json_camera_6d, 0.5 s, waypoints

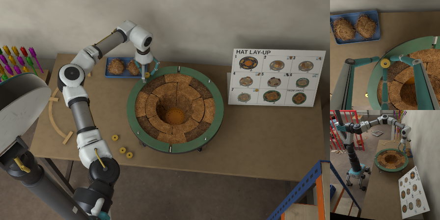R -89 -169 1921, 3 47 88, 79 53 -31, 38, tips 0 -26 199, 22 12 200, -22 13 200. Base. Camera 1748, -2 -47 -88
{"arm": {"position": [-0.089, -0.169, 1.921], "rotation": [0.609, -0.707, 0.358, 0.792, 0.527, -0.307], "gripper": 0.038, "thumb": [0.000, -0.026, 0.199], "index": [0.022, 0.012, 0.200], "middle": [-0.022, 0.013, 0.200]}, "base": [0.000, 0.000, 0.000]}

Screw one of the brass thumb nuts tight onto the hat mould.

{"arm": {"position": [-0.089, -0.169, 1.920], "rotation": [-0.572, -0.717, 0.398, 0.820, -0.514, 0.252], "gripper": 0.038, "thumb": [0.000, -0.026, 0.199], "index": [0.022, 0.012, 0.199], "middle": [-0.022, 0.013, 0.200]}, "base": [0.000, 0.000, 0.000]}
